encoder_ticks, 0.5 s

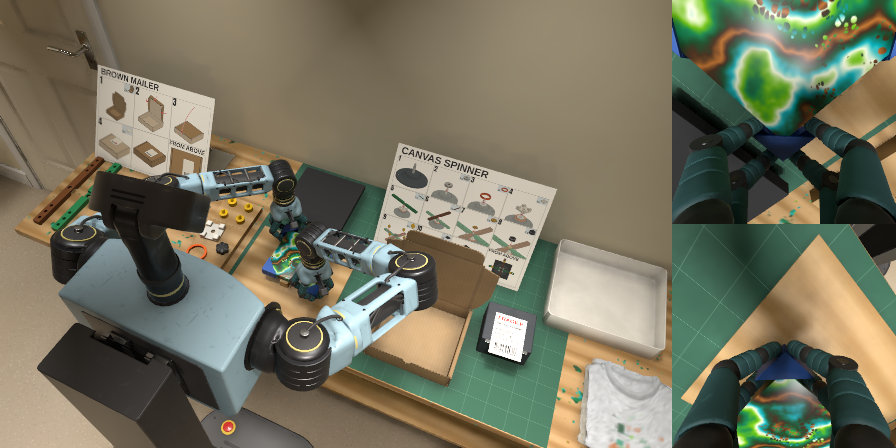R joints 81 29 -111 102 77 -67 -59, 407 -78 40, -2 2 -100, -71 71 3, 5, tips 18 -10 130, 19 11 131, -19 28 131, -19 -28 131. L joints 65 13 -80 57 68 -79 -1, 559 79 40, 1 -1 -100, -71 70 -2, 40, tips 18 28 131, 19 -28 131, -19 -11 132, -19 10 131. Torso joints 746. Base. Camera -266 -450 1270, 57 26 -78, 42 -91 0
2968,2380,789,3206,2927,1289,1382,5,18,-10,130,19,11,131,-19,28,131,-19,-28,131,2793,2192,1133,2692,2819,1149,2040,40,18,28,131,19,-28,131,-19,-11,132,-19,10,131,746,0,0,2048

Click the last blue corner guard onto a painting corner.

2967,2380,789,3206,2927,1289,1382,0,18,-8,129,19,6,129,-19,28,131,-19,-28,131,2793,2192,1133,2692,2819,1149,2040,87,18,60,129,19,-45,132,-19,0,129,-19,2,130,746,0,0,2048
